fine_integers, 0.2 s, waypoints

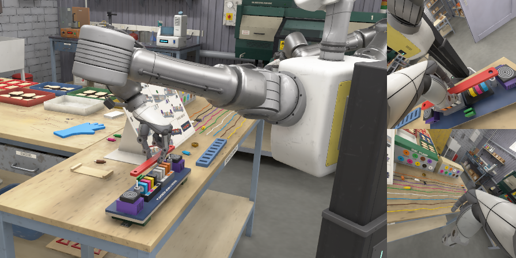R 543 -372 198, 0 0 -100, 98 -21 0, 43, tips 12 10 134, 17 92 135, 7 47 80, -11 44 71. L 329 363 123, 1 0 -100, 82 58 1, 5, tips 16 -36 133, 19 -66 135, 7 -49 68, -11 -47 60. Base. Camera -518 950 551, 72 -62 -31, -64 -77 5
54273,-37220,19753,-24401,-19783,-36,4320,1196,1010,13386,1657,9204,13519,673,4697,7973,-1075,4380,7113,32901,36316,12282,14380,27827,107,492,1626,-3620,13337,1874,-6577,13512,719,-4887,6753,-1083,-4681,6014,0,0,0

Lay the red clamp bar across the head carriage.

54338,-37177,19752,-24407,-19789,-41,4352,1182,1023,13386,1661,9258,13552,675,4676,7930,-1077,4379,7123,32570,36261,11714,14408,27883,-15,0,2025,-6416,12140,2176,-3803,12247,720,-4867,6816,-1082,-4689,6016,-2,-1,1
